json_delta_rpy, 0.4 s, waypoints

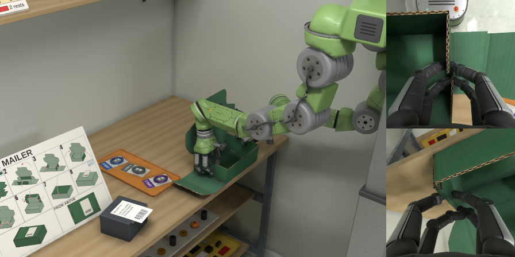R 504 -133 68, 59 -3 -81, 27 95 16, 4, tips 18 -11 145, 18 9 141, -18 20 144, -18 20 126. L 515 96 30, -13 -3 -99, 2 100 -3, 0, tips 18 3 145, 18 -9 145, -18 -2 145, -18 10 145. Base. Camera -438 1439 1091, 54 -70 -47, -78 -62 3

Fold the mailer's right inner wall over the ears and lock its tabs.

{"right": {"position": {"x": -0.7, "y": -3.1, "z": -15.8}, "rotation": {"roll": -0.3, "pitch": 9.8, "yaw": -1.2}, "grip": 0.00, "thumb": {"thumb_x": 0.9, "thumb_y": 29.4, "thumb_z": -18.8}, "index": {"index_x": 0.0, "index_y": -28.3, "index_z": -18.6}, "middle": {"middle_x": 0.0, "middle_y": -42.0, "middle_z": -25.0}, "ring": {"ring_x": 0.0, "ring_y": 2.7, "ring_z": 0.8}}, "left": {"position": {"x": -4.8, "y": 1.2, "z": -9.3}, "rotation": {"roll": 0.1, "pitch": 1.2, "yaw": -0.2}, "thumb": {"thumb_x": 0.5, "thumb_y": -29.6, "thumb_z": -21.6}, "index": {"index_x": 0.0, "index_y": 42.0, "index_z": -32.0}, "middle": {"middle_x": 0.0, "middle_y": 41.9, "middle_z": -36.0}, "ring": {"ring_x": 0.0, "ring_y": -42.9, "ring_z": -32.9}}, "base": {"forward": -0.1, "left": 0.0, "turn_left": 0.0}}
